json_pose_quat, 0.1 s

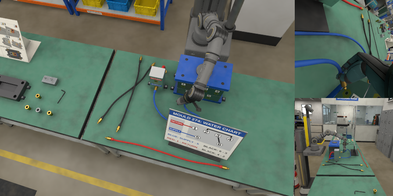R 544 -32 55, -35 24 -91, 24 -91 -33, 8, tips 13 26 105, 14 47 105, 3 47 105. Base. Camera 1066 -46 1268, -38 -16 -91, -25 97 -7
{"arm": {"position": [0.544, -0.032, 0.055], "rotation": [0.149, -0.965, -0.147, 0.159], "gripper": 0.008, "thumb": [0.013, 0.026, 0.105], "index": [0.014, 0.047, 0.105], "middle": [0.003, 0.047, 0.105]}, "base": [0.000, 0.000, 0.000]}

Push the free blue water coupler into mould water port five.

{"arm": {"position": [0.531, -0.031, 0.055], "rotation": [0.149, -0.965, -0.144, 0.161], "gripper": 0.000, "thumb": [0.016, 0.052, 0.094], "index": [0.017, 0.031, 0.098], "middle": [0.004, 0.039, 0.101]}}
